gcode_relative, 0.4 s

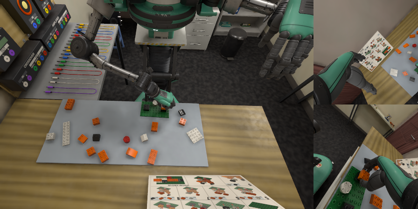R 358 33 62, 2 0 -100, 3 100 0, 26, tips 16 26 124, 23 68 125, 6 67 125, -10 42 56, -22 42 51. L 458 261 486, 0 0 -100, -97 25 0, 96, tips 15 12 123, 21 -106 124, 4 -106 125, -13 -107 122, -28 -104 102. Base. Camera 773 -18 739, -53 1 -85, -3 100 3

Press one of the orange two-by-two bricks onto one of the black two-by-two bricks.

T1 G91 G1 X-2.5 Y-2.8 Z-5.9 A0.4 B0.6 C1.0 S11.7
